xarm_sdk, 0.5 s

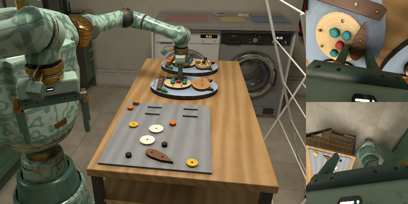R 481 -283 267, 0 0 -100, -65 -76 0, 110. L 363 612 47, 0 0 -100, -37 93 0, 44. Base. Camera 912 -630 594, -44 77 -45, 87 49 -2
right.set_servo_cartesian([481.1, -283.5, 267.3, -179.8, -0.2, -40.2])
right.set_gripper_position(850)
left.set_servo_cartesian([362.9, 611.7, 47.5, -179.9, 0.1, -158.1])
left.set_gripper_position(343)
base.move(0.0, 0.0, 0.0)

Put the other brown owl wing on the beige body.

left.set_servo_cartesian([378.0, 561.5, 92.6, -179.8, 0.2, -160.7])
base.move(-0.1, 0.0, 0.0)
